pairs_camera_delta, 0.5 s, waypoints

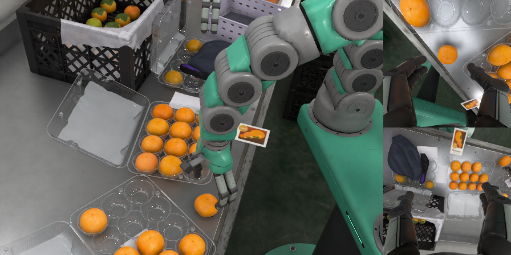R 45 -281 1058, -5 72 70, -6 69 -72, 126, tips 0 -75 146, 12 74 147, -12 74 147. L 41 133 982, -5 72 69, -57 -59 57, 78, tips 0 48 146, 12 -47 147, -12 -47 147. Camera 866, 5 -72 -70

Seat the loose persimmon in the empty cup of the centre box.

L: position x=-3 y=+23 z=+23 rotation rx=+0.0 ry=+0.0 rz=+0.1 grip=-14 thumb thumb_x=+0 thumb_y=-7 thumb_z=+0 index index_x=+0 index_y=+8 index_z=+0 middle middle_x=+0 middle_y=+8 middle_z=+0
